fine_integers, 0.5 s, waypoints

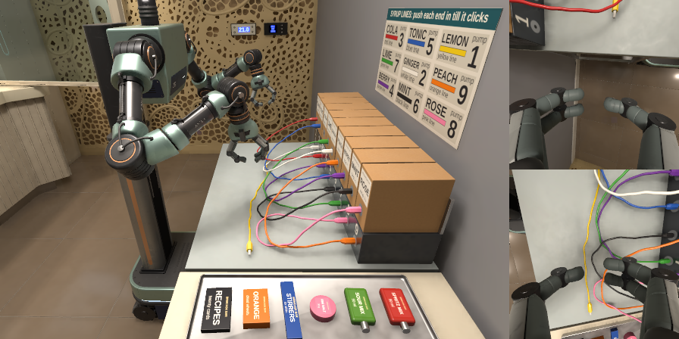R 406 -306 167, 17 15 -97, 98 0 17, 25, tips 0 -22 130, 12 20 131, -12 21 131. L 456 311 166, 25 -16 -95, -97 -4 -25, 25, tips 0 21 129, 12 -21 131, -12 -21 130. Base. Camera 455 -1152 592, -4 88 -47, 100 3 -3
40639,-30629,16710,21784,22131,3575,2488,0,-2158,12990,1152,1996,13088,-1152,2084,13123,45551,31068,16593,-21708,21312,-4543,2484,0,2120,12917,1151,-2069,13083,-1152,-2078,13037,0,0,0

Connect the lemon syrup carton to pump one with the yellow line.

40579,-30754,16692,21785,22141,3612,2491,0,-2195,13014,1151,2003,13080,-1152,2028,13133,45509,30961,16653,-21694,21302,-4520,2515,0,2090,12910,1152,-2115,13065,-1151,-2087,13029,114,-13637,-15
